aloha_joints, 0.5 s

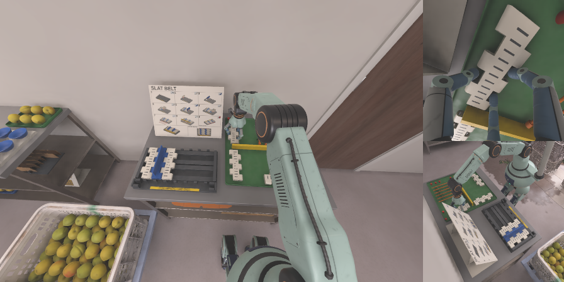R joints -8 56 57 -1 58 101, 631 89 821, 0 0 -100, -6 -100 0, 60, tips 0 -38 147, 33 19 146, -33 19 147. Torso joints 258. Base. Head 2 53. Camera 48 213 1498, 61 2 -79, 4 -100 0
[-0.133, 0.984, 0.999, -0.020, 1.009, 1.771, 0.42, 0.000, -0.038, 0.147, 0.033, 0.019, 0.146, -0.033, 0.019, 0.147, 0.258, 0.000, 0.000, 0.000, 0.040, 0.919]

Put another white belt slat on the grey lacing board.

[-0.133, 0.984, 0.999, -0.020, 1.009, 1.771, 0.19, 0.000, -0.023, 0.145, 0.020, 0.012, 0.144, -0.020, 0.011, 0.144, 0.258, 0.000, 0.000, 0.000, 0.040, 0.919]
